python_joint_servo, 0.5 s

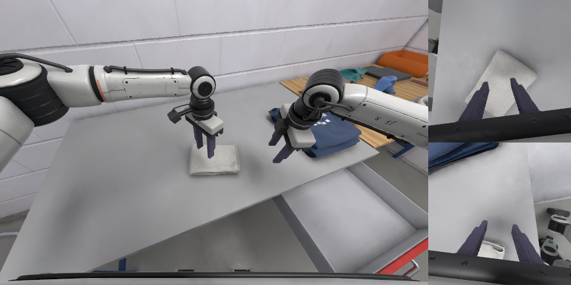R joints 78 50 -75 114 -104 94 151, 463 -215 931, 18 0 -98, -98 -1 -18, 58. L joints 96 14 -102 82 97 -80 20, 490 34 907, 0 0 -100, 73 69 0, 51. Torso joints 359. Base. Head 0 48. Camera 149 0 1326, 67 0 -74, 0 -100 0
right.servo_j([1.356, 0.876, -1.302, 1.982, -1.815, 1.633, 2.627])
right.gripper.move(0.058)
left.servo_j([1.681, 0.249, -1.781, 1.438, 1.698, -1.403, 0.354])
left.gripper.move(0.051)
torso.move(0.359)
base.move(0.000, 0.000, 0.000)
head.move(0.001, 0.838)

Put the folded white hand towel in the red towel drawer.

right.servo_j([1.333, 0.716, -1.336, 1.943, -1.877, 1.638, 2.743])
left.servo_j([1.687, 0.344, -1.797, 1.603, 1.606, -1.381, 0.113])
left.gripper.move(0.054)
